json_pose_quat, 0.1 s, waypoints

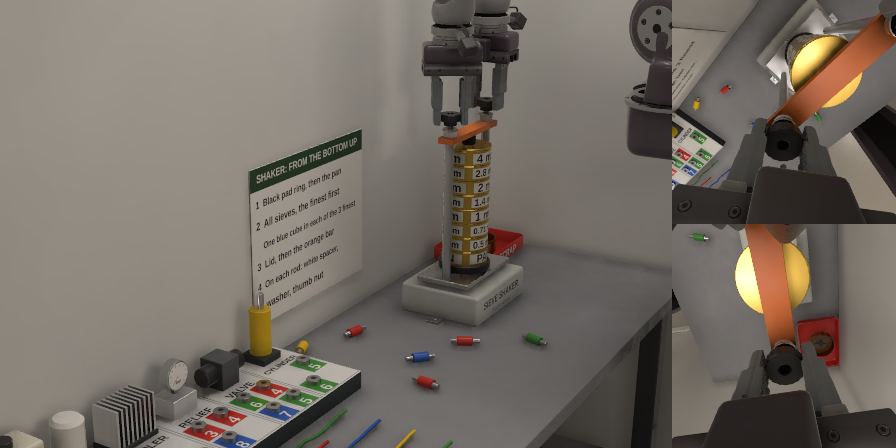R 454 -55 357, 0 0 -100, 100 1 0, 34. L 456 79 356, 0 -1 -100, -84 -54 0, 34. Base. Camera -358 1722 776, 51 -80 -32, -85 -53 -1
{"right": {"position": [0.454, -0.055, 0.357], "rotation": [0.001, 0.703, 0.711, 0.000], "gripper": 0.034}, "left": {"position": [0.456, 0.079, 0.356], "rotation": [0.004, 0.877, -0.481, 0.003], "gripper": 0.034}, "base": [0.000, 0.000, 0.000]}

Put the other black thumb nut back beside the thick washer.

{"right": {"position": [0.452, -0.056, 0.356], "rotation": [0.001, 0.798, 0.603, -0.001], "gripper": 0.024}, "left": {"position": [0.457, 0.081, 0.354], "rotation": [-0.001, 0.799, -0.602, 0.002], "gripper": 0.024}}
